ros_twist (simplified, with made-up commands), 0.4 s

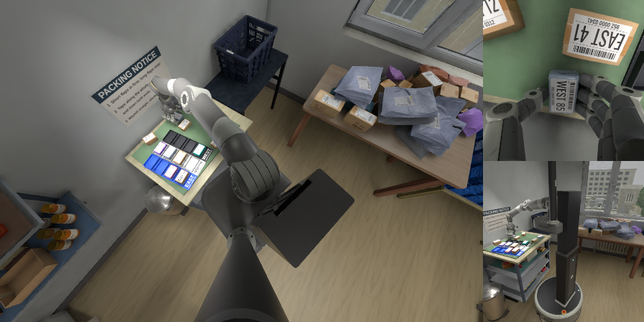R 821 -2 40, 7 0 -100, -41 91 -3, 47, tips 0 -37 176, 30 33 178, 0 33 179, -30 33 178. Base. Camera -18 120 985, 27 -24 -93, -66 -75 0

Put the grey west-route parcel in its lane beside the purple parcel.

twist: {linear: {x: -0.050, y: 0.060, z: 0.099}, angular: {x: 0.03, y: 0.03, z: -0.76}}
gripper: {position: 0.030}
thumb: {thumb_x: 0.000, thumb_y: 0.002, thumb_z: 0.000}
index: {index_x: 0.000, index_y: -0.004, index_z: -0.002}
middle: {middle_x: 0.000, middle_y: -0.006, middle_z: -0.002}
ring: {ring_x: 0.000, ring_y: -0.005, ring_z: -0.002}
cmd_vel: {linear: {x: 0.000, y: 0.000}, angular: {z: 0.000}}
